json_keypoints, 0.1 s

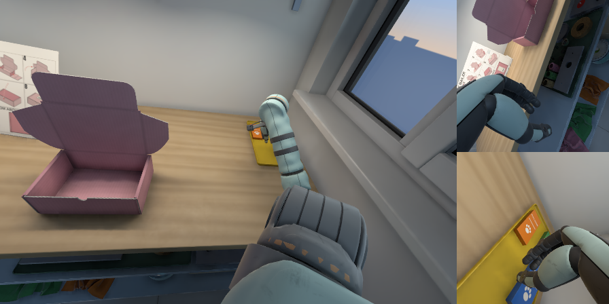R 251 -696 885, -29 -14 -95, 54 -84 -5, 12, tips 13 26 105, 18 50 106, 3 51 105. L 559 330 957, 24 6 -97, -28 96 -1, 27, tips 12 -20 105, 18 -60 105, 4 -60 105. Base. Head -59 37. Camera 136 -75 1316, 29 -69 -66, -84 -51 17
{"right": {"points": [286.1, -679.3, 998.5, 242.2, -682.6, 885.7, 259.3, -709.2, 884.3], "thumb": [12.7, 26.3, 104.8], "index": [17.9, 49.7, 105.8], "middle": [3.3, 51.4, 105.4]}, "left": {"points": [530.5, 322.7, 1073.3, 552.3, 352.4, 956.6, 565.5, 306.8, 957.1], "thumb": [12.5, -19.6, 104.8], "index": [17.9, -59.7, 105.5], "middle": [3.5, -59.6, 105.2]}, "base": [0.0, 0.0, 0.000], "head": [-1.035, 0.638]}

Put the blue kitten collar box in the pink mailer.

{"right": {"points": [300.9, -714.7, 996.7, 248.3, -689.9, 887.0, 275.0, -746.8, 879.7], "thumb": [12.7, 7.6, 104.9], "index": [17.9, 69.9, 105.8], "middle": [3.3, 68.8, 105.4]}, "left": {"points": [531.4, 322.1, 1072.9, 553.1, 352.1, 956.3, 566.3, 306.1, 956.8], "thumb": [12.8, -20.2, 105.0], "index": [17.9, -60.0, 105.4], "middle": [3.8, -60.0, 105.3]}}
